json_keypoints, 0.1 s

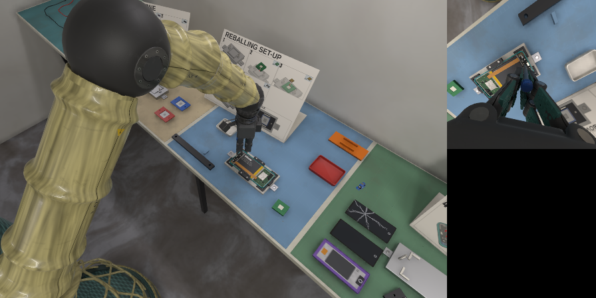R 748 -363 98, -1 0 -100, 91 42 0, 8. Base. Camera 218 -550 856, 52 26 -81, 44 -90 -1
{"arm": {"points": [749.0, -363.5, 218.0, 735.6, -369.4, 98.0, 761.0, -357.5, 97.9]}, "base": [0.0, 0.0, 0.000]}

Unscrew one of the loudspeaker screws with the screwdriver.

{"arm": {"points": [751.2, -361.3, 217.6, 740.0, -368.6, 97.7, 761.0, -354.0, 97.6]}}
